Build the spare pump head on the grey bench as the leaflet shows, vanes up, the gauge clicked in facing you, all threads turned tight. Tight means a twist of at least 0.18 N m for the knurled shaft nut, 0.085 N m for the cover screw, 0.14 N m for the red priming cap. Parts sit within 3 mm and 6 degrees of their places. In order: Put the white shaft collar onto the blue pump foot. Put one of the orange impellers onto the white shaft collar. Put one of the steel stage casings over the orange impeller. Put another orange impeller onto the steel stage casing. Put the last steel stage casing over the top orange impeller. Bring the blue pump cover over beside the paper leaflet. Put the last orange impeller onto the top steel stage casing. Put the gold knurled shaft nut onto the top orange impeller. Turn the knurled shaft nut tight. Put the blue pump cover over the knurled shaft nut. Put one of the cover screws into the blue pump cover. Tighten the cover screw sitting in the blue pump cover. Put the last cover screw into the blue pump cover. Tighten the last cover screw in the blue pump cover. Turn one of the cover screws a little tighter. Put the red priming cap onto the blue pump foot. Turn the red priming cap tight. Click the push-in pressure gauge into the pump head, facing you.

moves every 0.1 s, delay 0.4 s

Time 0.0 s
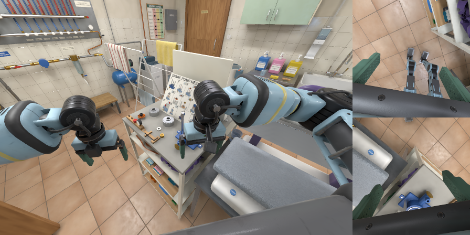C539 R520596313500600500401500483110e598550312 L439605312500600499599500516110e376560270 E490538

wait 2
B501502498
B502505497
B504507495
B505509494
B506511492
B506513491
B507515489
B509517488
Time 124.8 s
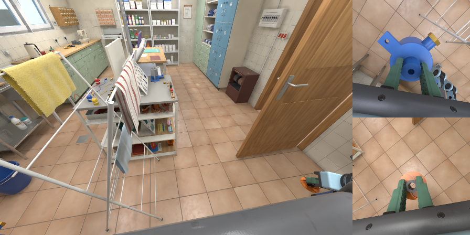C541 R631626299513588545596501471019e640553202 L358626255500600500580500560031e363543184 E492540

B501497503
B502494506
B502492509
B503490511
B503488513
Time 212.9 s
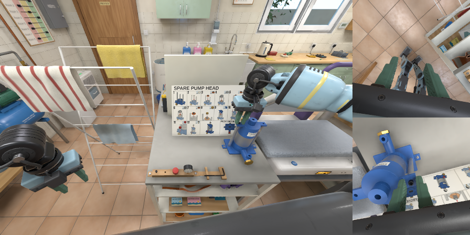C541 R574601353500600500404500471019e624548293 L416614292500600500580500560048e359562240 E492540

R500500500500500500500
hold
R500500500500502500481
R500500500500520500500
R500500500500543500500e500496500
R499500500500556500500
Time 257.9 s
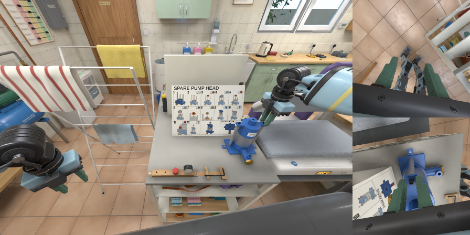C541 R603601354500600500529500404018e632548281 L416614292500600500580500560048e359562240 E492540

R500500500500444500500
R500500500500444500500e500498500
R500500500500444500500
R500499500500444500500
R500500500500444500500
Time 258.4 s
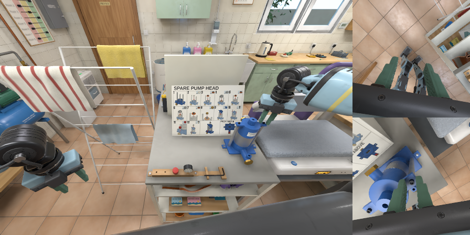C541 R603601354500600500599500490018e633548281 L416614292500600500580500560048e359562240 E492540

R500500500500444500500
R500500500500444500500e500498500
R500500500500444500500
R500499500500444500500
R500500500500444500500
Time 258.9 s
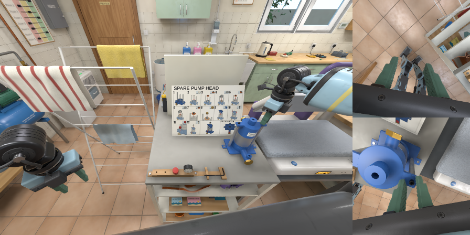C541 R603601354500600500566500575018e632548282 L416614292500600500580500560048e359562240 E492540

R500500500500444500500
R500500500500443500500
R500500500500442500500e500498499
R500500500500441500500
R500500500500441500500
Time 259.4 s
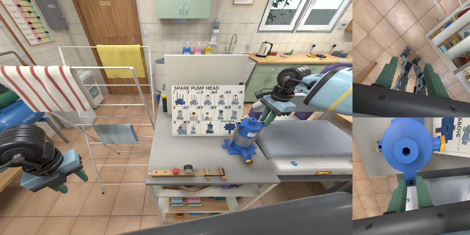C541 R603600354500600500466500594018e632548282 L416614292500600500580500560048e359562240 E492540

R500501499500441500500
R500500500500443500500
R501500500500461500500
hold
R500499500500497500500
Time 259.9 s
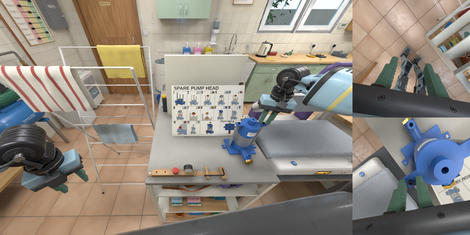C541 R603601354500600500401500511018e633549282 L416614292500600500580500560048e359562240 E492540

hold
hold
R500500500500525500482e500496500
R500501500500550500500
R500500500500557500500
